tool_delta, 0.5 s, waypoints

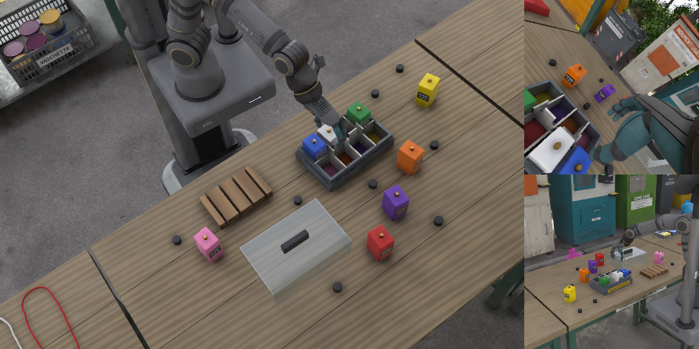R 46 1130 786, 1 100 0, 65 0 -76, 57, tips 13 4 104, 20 74 105, 5 74 105. Base. Camera 1285, -9 85 51, 99 10 0

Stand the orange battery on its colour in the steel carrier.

R500503501500500500501t500499500i500500500m500500500 B594507554
